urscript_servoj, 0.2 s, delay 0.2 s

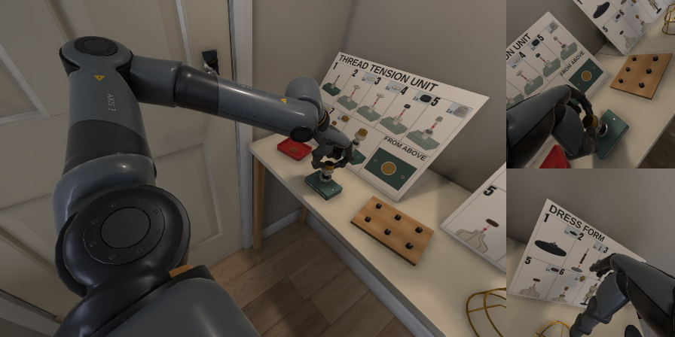R joints 95 67 -66 94 -108 95 -107, 592 -162 228, 0 0 -100, 88 -48 0, 96, tips 17 -13 122, 29 106 123, 6 107 125, -18 107 121. L joints 85 98 -91 127 82 -41 28, 548 258 76, -3 0 -100, -90 43 2, 9, tips 16 -28 107, 25 -63 108, 6 -44 65, -13 -41 58. Torso joints 469. Camera 105 63 471, 49 55 -67, 75 -66 0
servoj([1.6574, 1.1696, -1.1510, 1.6434, -1.8929, 1.6634, -1.8622]) # right
rq_move(0) # right
set_thumb([0.017, -0.013, 0.122]) # right
set_index([0.029, 0.106, 0.123]) # right
set_middle([0.006, 0.107, 0.125]) # right
set_ring([-0.018, 0.107, 0.121]) # right
servoj([1.4845, 1.7096, -1.5817, 2.2169, 1.4360, -0.7079, 0.4955]) # left
rq_move(230) # left
set_thumb([0.016, -0.028, 0.107]) # left
set_index([0.025, -0.063, 0.108]) # left
set_middle([0.006, -0.044, 0.065]) # left
set_ring([-0.013, -0.041, 0.058]) # left
set_torso([0.469])

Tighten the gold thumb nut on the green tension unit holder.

servoj([1.6574, 1.1668, -1.1521, 1.6399, -1.8939, 1.6629, -1.8634]) # right
servoj([1.4441, 1.5879, -1.4407, 1.9168, 2.1673, -0.8820, -0.6332]) # left
rq_move(255) # left
set_thumb([0.017, -0.033, 0.105]) # left
set_index([0.025, -0.057, 0.106]) # left
set_middle([0.006, -0.045, 0.063]) # left
set_ring([-0.013, -0.041, 0.057]) # left
